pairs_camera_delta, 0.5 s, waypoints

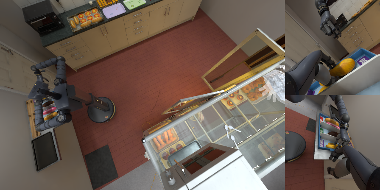R -1329 -175 1423, 3 29 96, -4 96 -29, 24, tips 15 27 124, 24 67 126, 6 66 125, -10 40 66, -21 39 60. L -1367 -10 1445, -20 -12 97, 37 91 19, 28, tips 14 -14 125, 21 -57 126, 4 -56 126, -10 -40 66, -22 -39 60. Base. Camera 1388, -2 -29 -96

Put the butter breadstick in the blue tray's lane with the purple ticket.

R: position x=+0 y=+0 z=+0 grip=-1 thumb thumb_x=+0 thumb_y=+0 thumb_z=+0 index index_x=+0 index_y=+0 index_z=+0 middle middle_x=+0 middle_y=+1 middle_z=+0 ring ring_x=+0 ring_y=-1 ring_z=+0 little little_x=+0 little_y=-1 little_z=+0 | L: position x=+0 y=-2 z=-3 rotation rx=-9.6 ry=+4.0 rz=-1.0 grip=-15 thumb thumb_x=+0 thumb_y=-3 thumb_z=+0 index index_x=+0 index_y=+2 index_z=+0 middle middle_x=+0 middle_y=+0 middle_z=+0 ring ring_x=+0 ring_y=+0 ring_z=+0 little little_x=+0 little_y=+0 little_z=+0
